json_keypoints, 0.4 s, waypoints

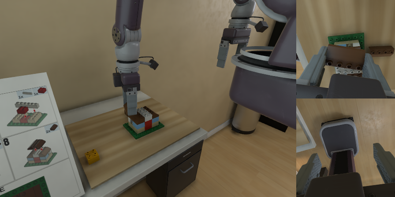R 331 -115 228, 0 0 -100, 0 -100 0, 94. L 390 289 116, 0 1 -100, 98 -21 -1, 63. Base. Camera -39 471 379, 77 -45 -45, -51 -86 1
{"right": {"points": [330.8, -114.6, 348.4, 330.5, -57.9, 228.3, 330.5, -171.9, 228.5]}, "left": {"points": [390.6, 287.9, 236.2, 430.5, 280.1, 116.0, 349.8, 297.8, 116.4]}, "base": [0.0, 0.0, 0.000]}

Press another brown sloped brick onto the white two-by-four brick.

{"right": {"points": [330.8, -114.7, 348.4, 330.5, -57.8, 228.3, 330.5, -171.8, 228.4]}, "left": {"points": [394.1, 249.8, 227.0, 425.8, 252.7, 106.9, 361.4, 247.1, 107.1]}}
